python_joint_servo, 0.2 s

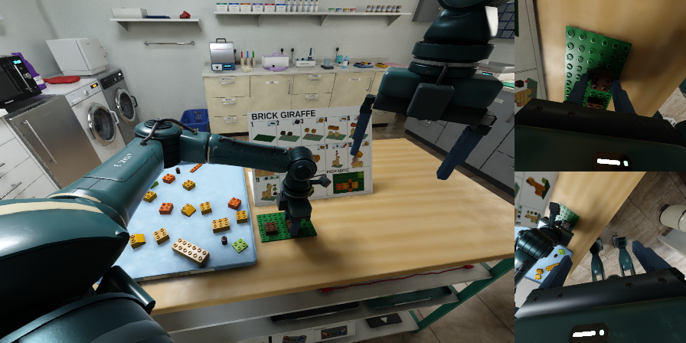R joints 121 10 -95 77 120 -97 68, 444 6 316, 0 0 -100, 0 -100 0, 110. L joints 84 39 -97 98 83 -81 11, 467 167 24, 0 1 -100, -75 -66 0, 44. Torso joints 381. Base. Camera 103 47 484, 68 43 -59, 54 -84 0
right.servo_j([2.120, 0.167, -1.662, 1.337, 2.098, -1.699, 1.179])
right.gripper.move(0.110)
left.servo_j([1.461, 0.686, -1.687, 1.713, 1.456, -1.405, 0.194])
left.gripper.move(0.044)
torso.move(0.381)
base.move(0.000, 0.000, 0.000)

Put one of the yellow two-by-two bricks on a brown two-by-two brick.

left.servo_j([1.464, 0.687, -1.685, 1.714, 1.460, -1.409, 0.194])
